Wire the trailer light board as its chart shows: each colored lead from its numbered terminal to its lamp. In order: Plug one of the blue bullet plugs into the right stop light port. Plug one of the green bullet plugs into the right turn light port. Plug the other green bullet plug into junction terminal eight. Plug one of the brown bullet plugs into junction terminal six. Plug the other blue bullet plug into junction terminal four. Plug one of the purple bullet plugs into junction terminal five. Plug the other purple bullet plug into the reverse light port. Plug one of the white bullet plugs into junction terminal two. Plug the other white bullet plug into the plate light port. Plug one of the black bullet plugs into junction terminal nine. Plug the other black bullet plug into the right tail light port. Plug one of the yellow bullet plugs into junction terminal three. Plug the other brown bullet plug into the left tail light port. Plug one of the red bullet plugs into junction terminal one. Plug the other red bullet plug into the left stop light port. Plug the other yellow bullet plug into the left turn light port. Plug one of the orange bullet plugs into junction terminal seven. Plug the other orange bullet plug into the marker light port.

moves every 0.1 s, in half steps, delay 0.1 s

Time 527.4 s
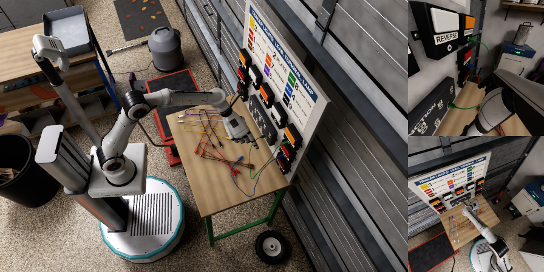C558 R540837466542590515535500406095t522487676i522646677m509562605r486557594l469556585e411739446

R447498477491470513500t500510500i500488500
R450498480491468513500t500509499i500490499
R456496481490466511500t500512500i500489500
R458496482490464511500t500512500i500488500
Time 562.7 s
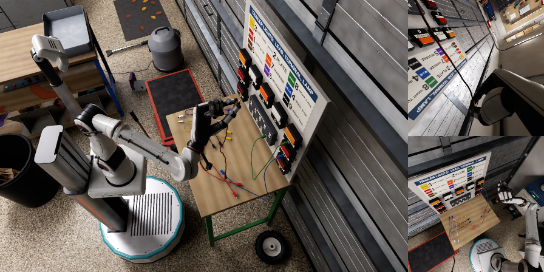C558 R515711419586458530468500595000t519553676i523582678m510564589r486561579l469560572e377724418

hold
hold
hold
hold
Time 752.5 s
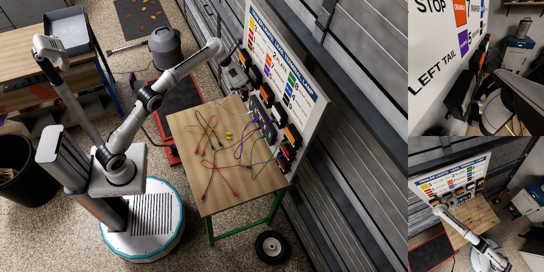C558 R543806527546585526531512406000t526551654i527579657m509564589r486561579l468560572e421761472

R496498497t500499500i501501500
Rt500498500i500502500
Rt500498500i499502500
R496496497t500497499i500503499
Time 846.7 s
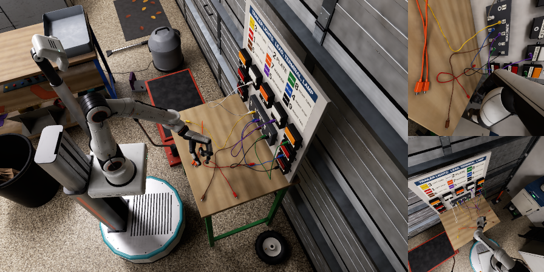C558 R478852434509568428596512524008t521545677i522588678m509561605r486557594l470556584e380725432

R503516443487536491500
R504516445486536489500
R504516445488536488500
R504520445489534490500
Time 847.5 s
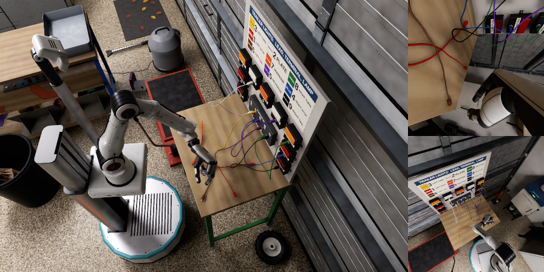C558 R477860410476557421596500471008t521545677i522588678m509561605r486557594l470556584e405735442

R502556477491512504500
R501550488493504503500
R500540496495500503500
R499522498
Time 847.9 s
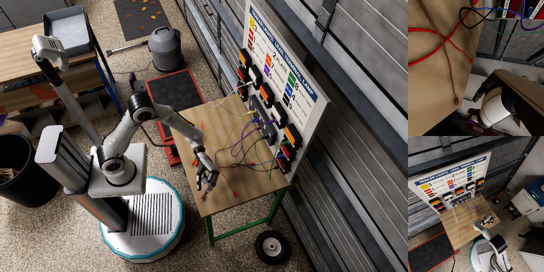C558 R478871404466551421592500460008t521545677i522588678m509561605r486557594l470556584e419744445

hold
hold
R497498499
R497500499
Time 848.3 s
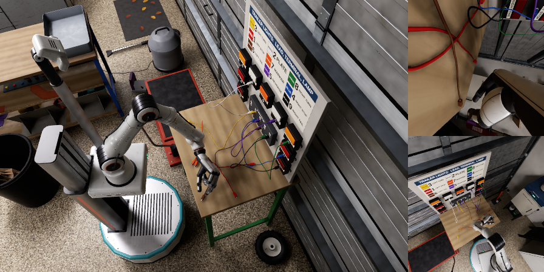C558 R478874404466550420592500461008t521545677i522588678m509561605r486557594l470556584e421746447

R496510497
R496522495503498501500
R495528494
R495526494
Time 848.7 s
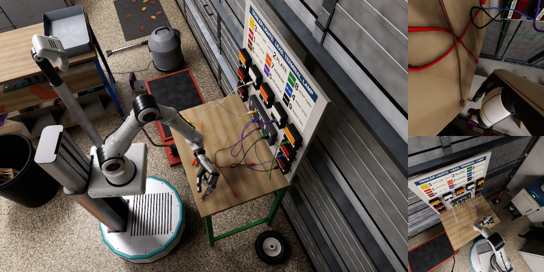C558 R477876403467550420592500461008t521545677i522588678m509561605r486557594l470556584e422747447

R498524496
R498520496
R496516497
R497512499
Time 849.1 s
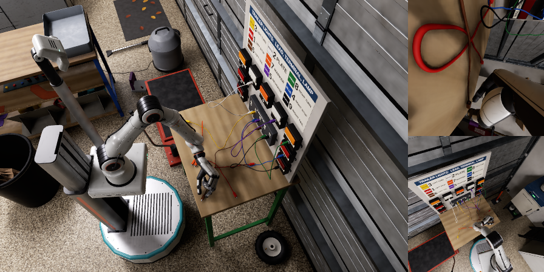C558 R477882403467550420592501462008t521545677i522588678m509561605r486557594l470556584e426751448

R497510499500498500500
R499506498
Rm499500500
hold
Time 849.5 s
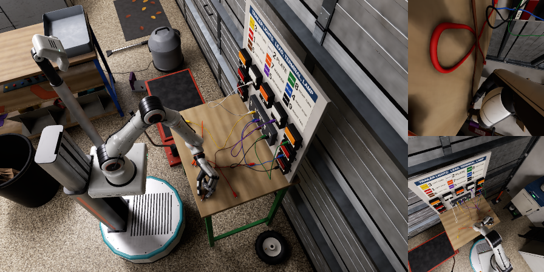C558 R477885403467550420593501462008t521545677i522588678m509561605r486557594l470556584e427753448

hold
R497500499t500505500i501494500
R497502499
Rt500505500i502493500
R497502499t500505500i502491499
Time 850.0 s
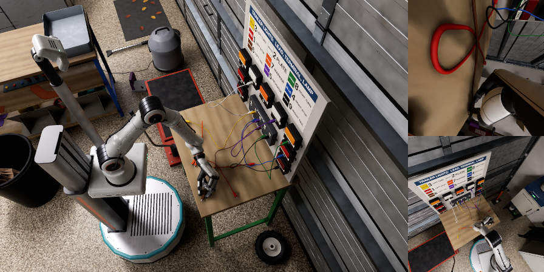C558 R477885403467550420593500462003t521549677i522585679m508561605r486557594l470556584e427753448

Rt500505500i502491499
Rt500505500i502490499
Rt500504498i501491497
Rt501511496i502483494m501500497r500501496l500500498
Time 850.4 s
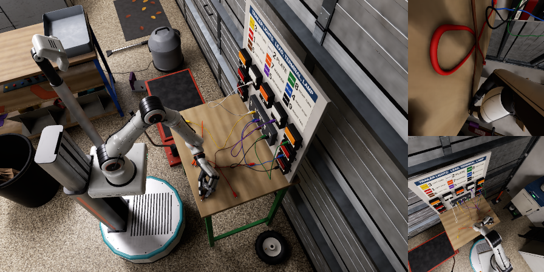C558 R477885403468550420593500462000t521552677i523583680m508561605r486557594l470556584e427753449

Rt502519493i503476491m501500495r500500496l501500496
Rt502522492i504476491r500500496l501501496
R496498500m500500495r500500496l501501496
R494482505i504476491m500500496r500500496l501501496
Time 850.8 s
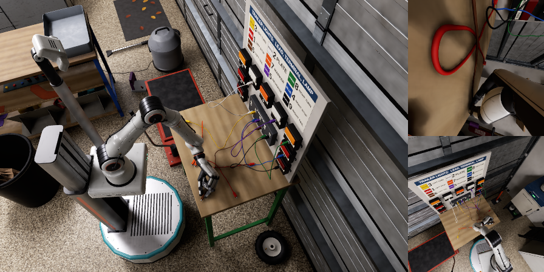C558 R477885403467550420593500462000t521553676i522581679m509562601r486557590l470556580e427753449

R492460515t503518494i504479492m500500496r500501496
R489436523t502511497i503485495m500500496r500501496l500501497
R488422530t502510497i502488496m500500496r500501496l500501497
R486408536501500497500t502512496i502486495m500500496r500501496l500501497
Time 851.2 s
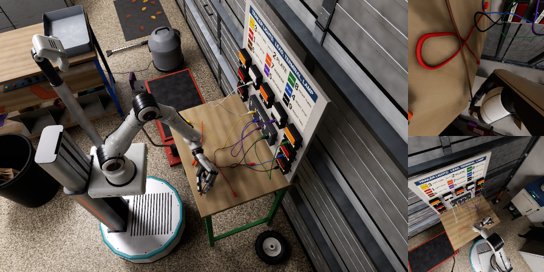C558 R475875407468551420593500463000t521552677i523581679m509562595r486558585l470557576e422747448

R483402539503496496500t502515495i502484494m500500496r500501496l500501497
R480402545509488496500t502518495i503482494m500501496
R478404551513480496500t502520494i503480493r499502498l500501498
R477420553517476498500t503522493i504478492m500502498
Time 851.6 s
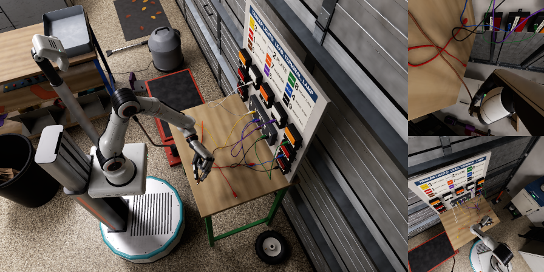C558 R472854417476556421595499470000t521552677i523581679m509563591r486559580l469559573e403734445

R477434553518472505500t503522492i503476491r499502499
R479448552517468507500
R480458552518468509500i503476491
R482468551516468510500
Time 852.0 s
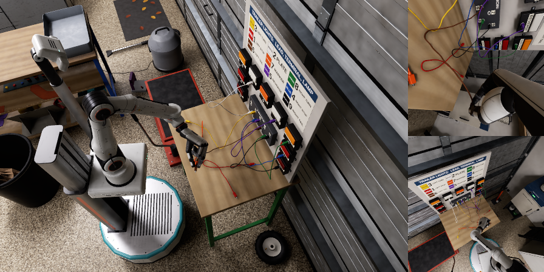C558 R469842429492565424600503493000t521553676i522581679m509564589r486561579l469559572e380725434

R482472551515466508500
R483476553513466509500
R483480553512466507500
R485486556511464508500
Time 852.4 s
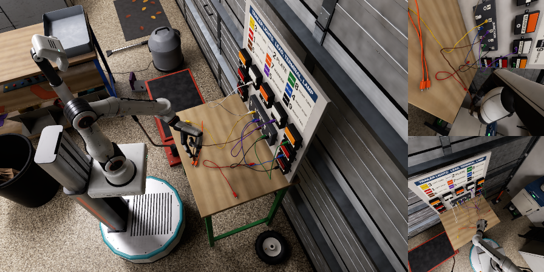C558 R466836441507571430598509519000t521553676i522581679m509564589r486561579l469559572e365723424

R482490555511464508500
R483490557510464506500
R483490557509464505500
R483492557507464505500
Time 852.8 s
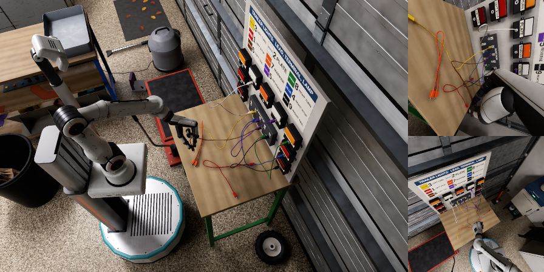C558 R463834454522576438588511545000t521553676i522581679m509564589r486561579l469559572e357724416

R483494557507462505500
R484494559506462504500
R485494561508462503500
R486496562508462503500
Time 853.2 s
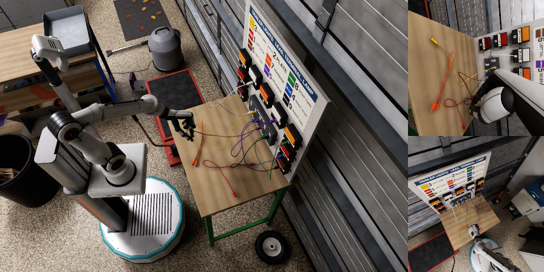C558 R460833468536578449572512568000t521553676i522581679m509564589r486561579l469559572e352725411

R488498559505464502500
R494498538503478501500
hold
Rt504518494i504479493
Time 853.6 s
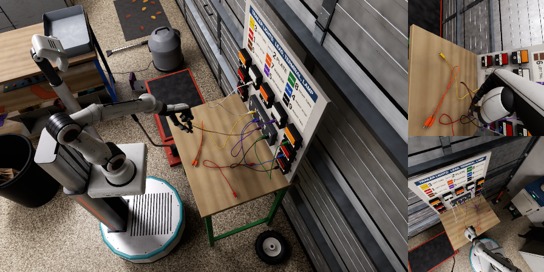C558 R459832478545579458557511582000t521553676i522581679m509564589r486561579l469559572e351726409

R501500497503500501500t503512496i503486495m500500499r500501499
Rt503510497i502488496
Rt502510497
R499498507503496501500
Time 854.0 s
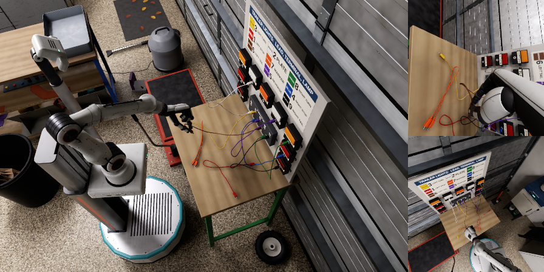C558 R459832478544580459557510582000t522552677i523581679m509564589r486561579l469559572e351726409

R497500530503482501500
R494502556502468499500
R494506570501462497500t502512496i502487496
R497508572503462496500t502514495i502485495m500500501
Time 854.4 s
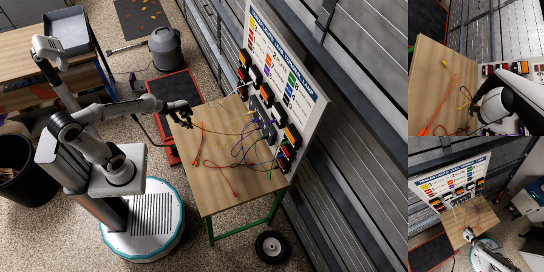C558 R458833487551580468543509590000t522552677i523581679m509564588r486561579l469559572e352725410

R500510573504462498500t502517495i502483494
R503514574504462498500t502518494i503481493
R507518579505462496500t503520493i504479492
R508524581506462495500t503522492i504477491
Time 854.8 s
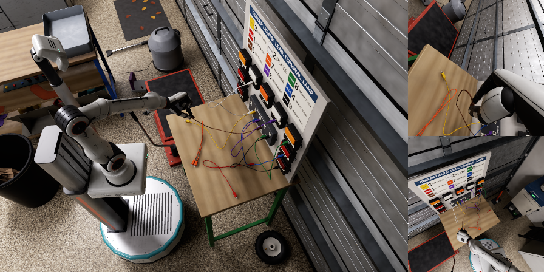C558 R459835505559579483517508598000t521552676i523581679m509564589r486561579l469559572e359724417

R513528582507462492500
R519530584508462489500
R526534585509464487500
R533538586512466483500
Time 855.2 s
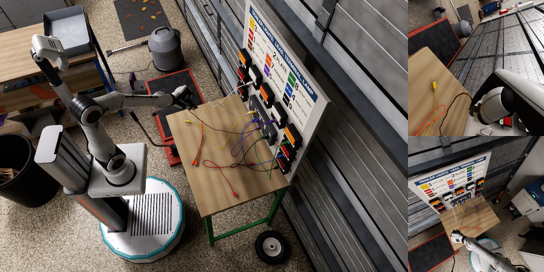C558 R463841524567575503490505599000t521553676i523581679m509564589r486561579l469559572e370723429

R542544582513468480500
R553546572512472479500
R565550557511478477500
R577552545511484477500
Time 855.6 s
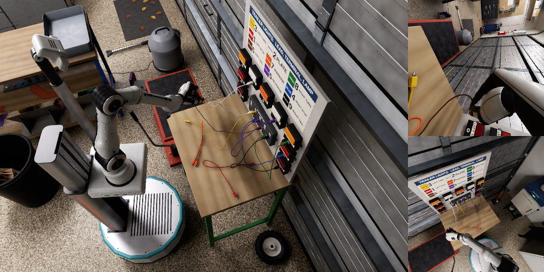C558 R474850543574564522469502595000t521553676i523581679m509564589r486561579l469559572e387728445

R587550533512492479500
R594544528509496482500
R597534517507500488500
R597524509505502491500
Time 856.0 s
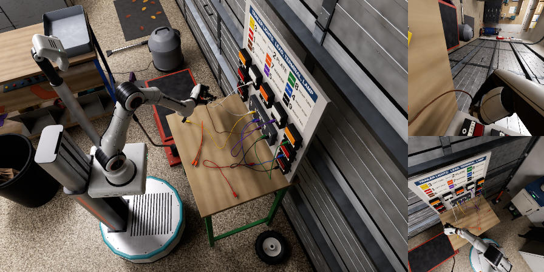C558 R493860551580552530465501594000t521553676i523581679m509564589r486561579l469559572e405740458

R591516505
R582510505
R571508505
R560506509
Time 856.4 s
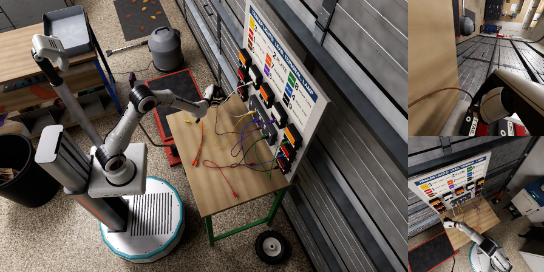C558 R513864553582549529466501594000t521553676i523581679m509564589r486561579l469559572e416749462

R547504510
R536502509
R518500505
hold
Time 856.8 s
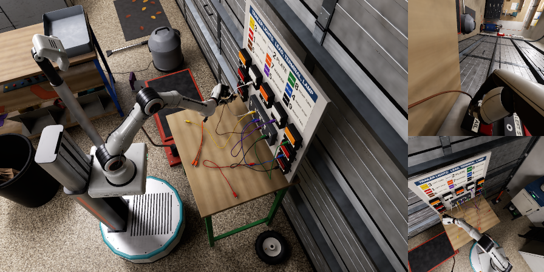C558 R523865556582549530466501594000t521553676i523581679m509564589r486561579l469559572e422756463

Rt503518494i503480493m500500499
R498498496t502512497i502487496
Rt502510497i502489496
hold
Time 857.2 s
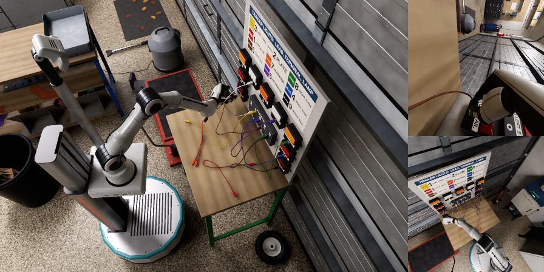C558 R523865556582549530466501594000t521552677i522581679m509564589r486561579l469559572e423756463

Rt502511497
R498498496
hold
hold
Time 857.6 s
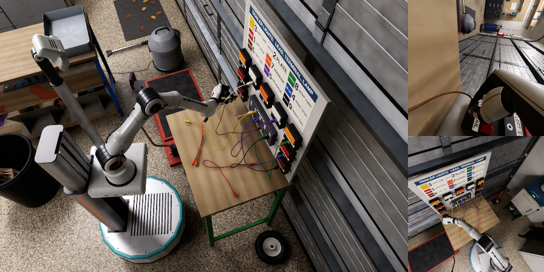C558 R523865555582549530466501594000t521552677i523581679m509564589r486561579l469559572e423756463

hold
R503498501
R508496503501500502500
R510496502
R507496501
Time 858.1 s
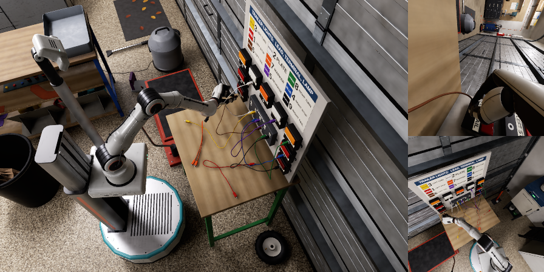C558 R524865556582549530466500594000t521552677i523581679m509564589r486561579l469559572e423757464

R507498501
R507496501
R507496501
R504498500
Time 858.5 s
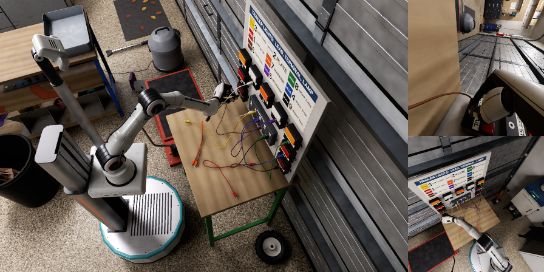C558 R526865557582549530466500594000t521552677i523581679m509564589r486561579l469559572e424758464

R504498498
R504496500t502513496
Rt502515495i502486496
Rt502517494i502484495
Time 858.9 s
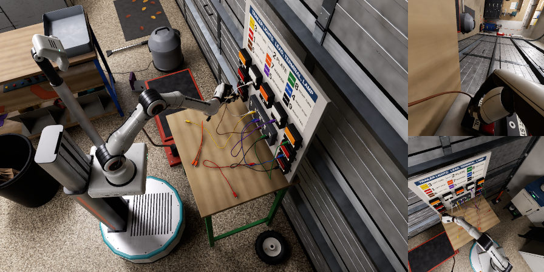C558 R527865557582550530466500594000t522552677i523581679m509564589r486561579l469559572e425759464

Rt503519494i503481494
Rt503520493i504479492
Rt503522492i504477491
hold
